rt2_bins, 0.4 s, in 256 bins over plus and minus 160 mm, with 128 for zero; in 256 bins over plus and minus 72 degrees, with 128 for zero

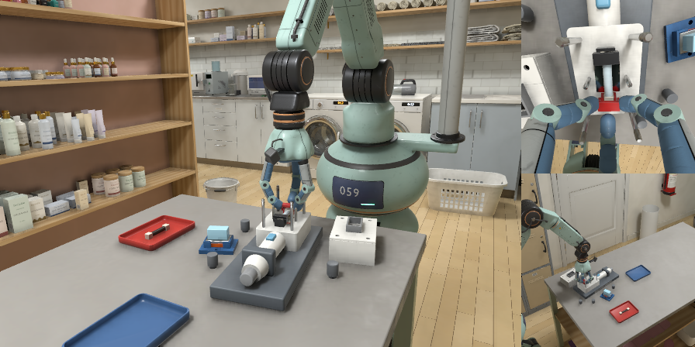R 437 -30 887, -3 -1 -100, -42 -91 2, 18, tips 0 -20 146, 19 11 147, -8 4 141. Base. Camera 1120 284 1145, -84 -47 -26, -48 88 -3

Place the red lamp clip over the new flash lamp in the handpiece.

0 128 128 125 128 128 128 250 128 128 128 128 128 128 128 128 128 128 128 128
